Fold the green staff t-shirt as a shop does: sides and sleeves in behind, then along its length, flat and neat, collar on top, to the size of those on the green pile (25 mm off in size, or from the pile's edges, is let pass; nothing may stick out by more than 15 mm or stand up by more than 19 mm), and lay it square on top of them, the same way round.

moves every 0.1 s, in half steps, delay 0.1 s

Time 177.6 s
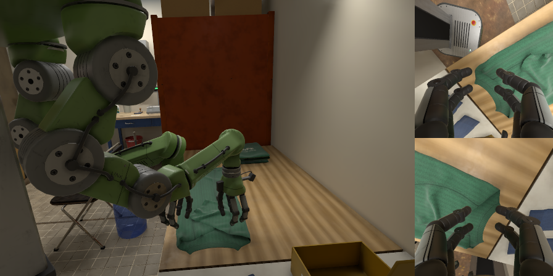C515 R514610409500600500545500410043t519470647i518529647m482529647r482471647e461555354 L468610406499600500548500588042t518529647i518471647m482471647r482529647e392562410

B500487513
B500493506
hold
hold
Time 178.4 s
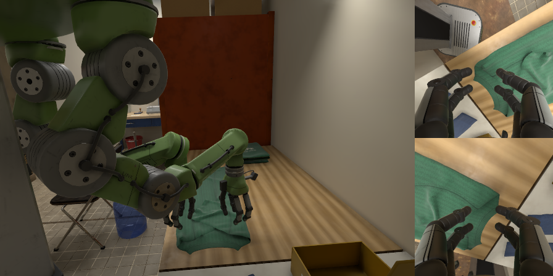C515 R516610409500600500547500412043t519470647i518529647m482529647r482471647e464555353 L470610406500600500546500589042t518529647i518471647m482471647r482529647e394562408

hold
hold
R498500500 L498500500
R498502498 L500504498
R500508498 L502508498
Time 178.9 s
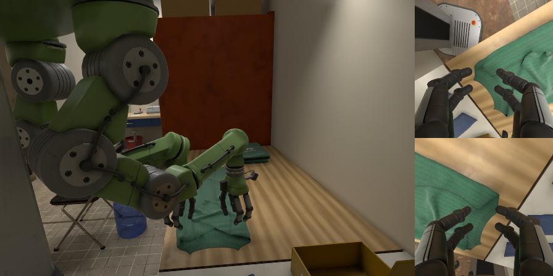C515 R516610409500600500547500412043t519470647i518529647m482529647r482471647e464555353 L470610406500600500546500589042t518529647i518471647m482471647r482529647e394562408

R500512498502502500500 L504512499502500498500
R503516497 L507516497
R503518497502502500500 L507520495502500498500
R503522497504502501500 L507522495
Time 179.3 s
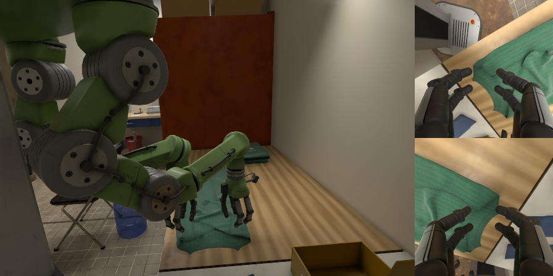C515 R517613409499600500546501411043t519470647i518529647m482529647r482471647e464556353 L471613406500600501546499589042t518529647i518471647m482471647r482529647e395563407

R503522497504502501500 L507524497502500498500
R503524495504502501500 L507524497503500497500
R503524497502504500500 L507524497503500497500
R501522496502504500500 L505524497
